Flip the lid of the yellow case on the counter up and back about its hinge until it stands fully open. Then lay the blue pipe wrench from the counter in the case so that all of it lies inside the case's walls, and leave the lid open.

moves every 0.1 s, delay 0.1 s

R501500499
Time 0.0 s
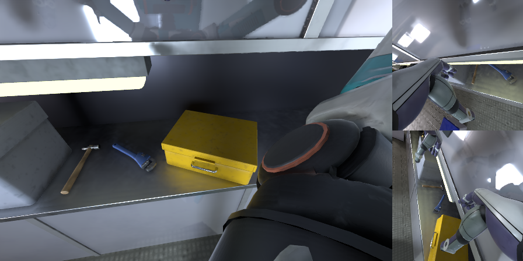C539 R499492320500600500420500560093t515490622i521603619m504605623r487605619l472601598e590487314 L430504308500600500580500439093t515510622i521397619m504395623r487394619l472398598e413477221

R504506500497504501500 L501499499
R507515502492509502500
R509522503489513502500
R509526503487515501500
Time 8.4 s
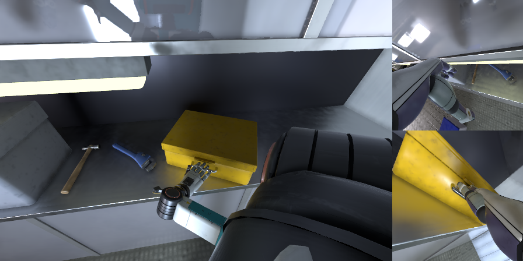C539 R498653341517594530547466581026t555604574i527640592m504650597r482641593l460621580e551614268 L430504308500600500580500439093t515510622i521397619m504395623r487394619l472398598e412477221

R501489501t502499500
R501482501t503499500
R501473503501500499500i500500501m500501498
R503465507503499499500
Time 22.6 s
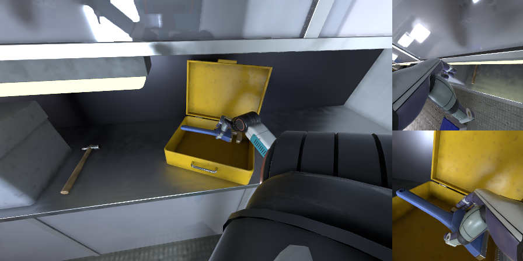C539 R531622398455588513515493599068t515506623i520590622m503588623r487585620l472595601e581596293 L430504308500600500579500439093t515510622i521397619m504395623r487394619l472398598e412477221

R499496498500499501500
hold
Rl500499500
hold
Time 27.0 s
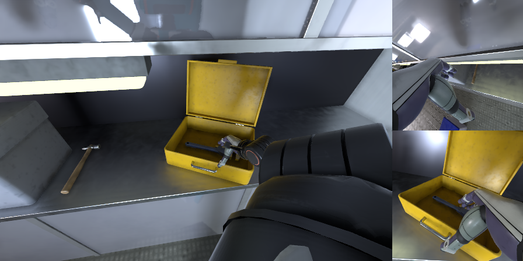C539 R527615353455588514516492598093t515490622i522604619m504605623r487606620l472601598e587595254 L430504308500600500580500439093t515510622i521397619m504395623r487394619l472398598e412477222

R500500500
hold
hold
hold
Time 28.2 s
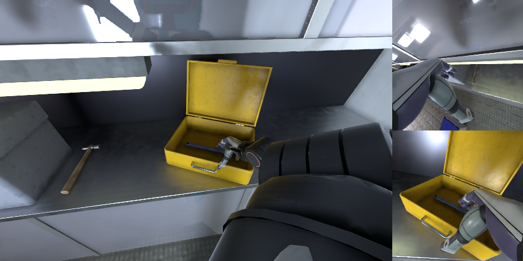C539 R527615353455588514515493599093t515490622i522604619m504605623r487606620l472601598e588594253 L430504308500600500579500439093t515510622i521397619m504395623r487394619l472398598e412477222

hold
hold
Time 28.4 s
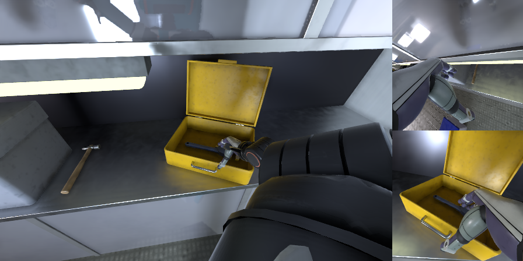C539 R527615353455588514515493599093t515490622i522604619m504605623r487606620l472601598e588594253 L430504308500600500579500439093t515510622i521397619m504395623r487394619l472398598e412477222

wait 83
R500500499
hold
hold
R500499500
hold
hold
hold
hold
hold
hold
hold
hold
hold
hold
hold
hold
hold
hold
hold
hold
hold
hold
hold
hold
hold
hold
hold
hold
R500500500 L500500500
L499500501
hold
hold
hold
hold
hold
hold
hold
hold
hold
hold
hold
hold
hold
hold
hold
hold
hold
hold
hold
hold
hold
hold
hold
hold
hold
hold
hold
hold
hold
hold
hold
hold
done
